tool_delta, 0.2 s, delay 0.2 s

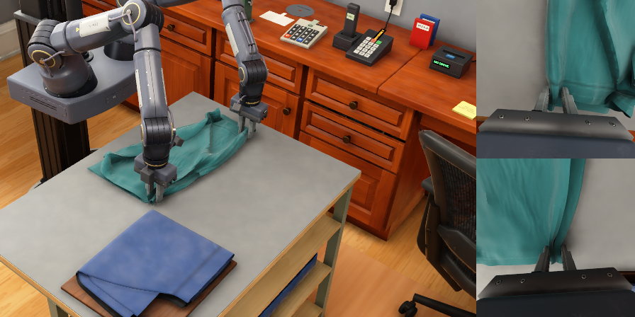R -166 1174 1302, -5 100 2, 84 5 -54, 21. L 91 1172 1617, -3 100 2, -84 -4 54, 24. Base. Camera 1189, 3 62 78, 100 -6 0

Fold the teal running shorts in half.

R500496504499500500489 L499496503501501500487 B500500500
